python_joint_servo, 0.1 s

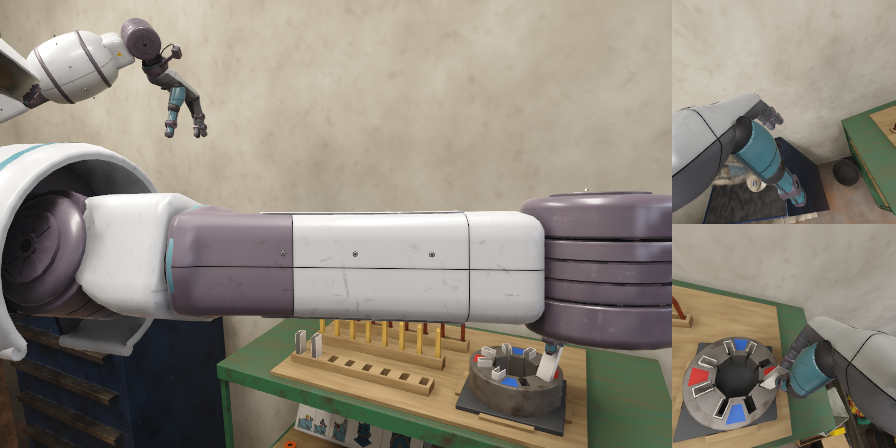R joints -10 92 15 89 75 -55 47, 602 -753 157, -7 15 -99, 77 -62 -14, 1, tips 22 43 153, 24 74 155, 9 55 79. L joints 129 41 -81 88 -100 90 -134, 772 180 592, 0 0 -100, -100 0 0, 119, tips 21 14 152, 30 -130 154, 6 -130 154. Torso joints 529. Base. Camera -310 -597 582, 93 30 -20, 30 -95 -3
right.servo_j([-0.178, 1.613, 0.261, 1.548, 1.303, -0.964, 0.820])
right.gripper.move(0.001)
right.move_thumb(0.022, 0.043, 0.153)
right.move_index(0.024, 0.074, 0.155)
right.move_middle(0.009, 0.055, 0.079)
left.servo_j([2.250, 0.708, -1.405, 1.531, -1.752, 1.572, -2.333])
left.gripper.move(0.119)
left.move_thumb(0.021, 0.014, 0.152)
left.move_index(0.030, -0.130, 0.154)
left.move_middle(0.006, -0.130, 0.154)
torso.move(0.529)
base.move(0.000, 0.000, 0.000)

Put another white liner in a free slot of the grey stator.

right.servo_j([-0.146, 1.562, 0.271, 1.598, 1.189, -0.999, 0.861])
right.move_thumb(0.022, 0.051, 0.151)
right.move_index(0.026, 0.065, 0.153)
left.servo_j([2.250, 0.708, -1.405, 1.530, -1.752, 1.572, -2.333])
